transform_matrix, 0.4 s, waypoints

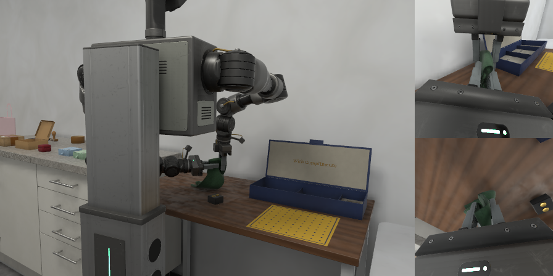R 536 -43 116, 14 10 -99, -77 -62 -17, 27. L 518 -19 126, 62 -78 0, -74 -59 -34, 13. Base. Camera -773 -544 420, 91 40 -12, 41 -91 2
right matrix: 0.625 -0.768 0.138 0.536 -0.781 -0.617 0.100 -0.043 0.008 -0.170 -0.985 0.116; gripper: 0.027
left matrix: -0.264 -0.735 0.624 0.518 -0.210 -0.588 -0.781 -0.019 0.941 -0.337 0.001 0.126; gripper: 0.013
base: 0.000 0.000 0.000

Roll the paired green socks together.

right matrix: 0.628 -0.767 0.128 0.540 -0.778 -0.618 0.110 -0.053 -0.005 -0.169 -0.986 0.146; gripper: 0.074
left matrix: -0.259 -0.733 0.629 0.518 -0.204 -0.595 -0.777 -0.018 0.944 -0.330 0.005 0.125; gripper: 0.007
base: 0.000 0.000 0.001
